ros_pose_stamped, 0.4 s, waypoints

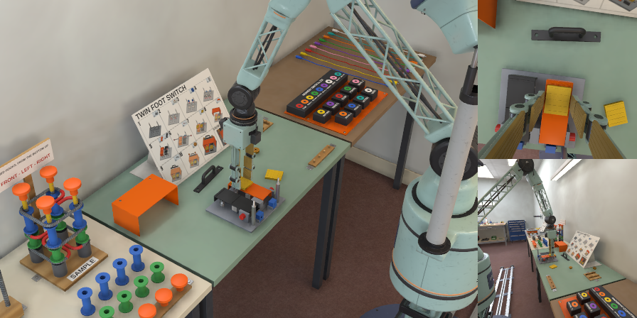R 664 171 79, 1 0 -100, -2 -100 0, 55. Base. Camera -326 1623 1443, 46 -66 -59, -82 -57 1
pose: {position: {x: 0.6641, y: 0.1707, z: 0.0792}, orientation: {x: 1.000, y: -0.008, z: 0.004, w: 0.001}}
gripper: {position: 0.0547}
base: {forward: 0.0000, left: 0.0000, turn_left: 0.000}

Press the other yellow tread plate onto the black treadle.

pose: {position: {x: 0.6646, y: 0.1708, z: 0.0816}, orientation: {x: 1.000, y: -0.008, z: 0.003, w: 0.001}}
base: {forward: 0.0000, left: 0.0001, turn_left: 0.000}
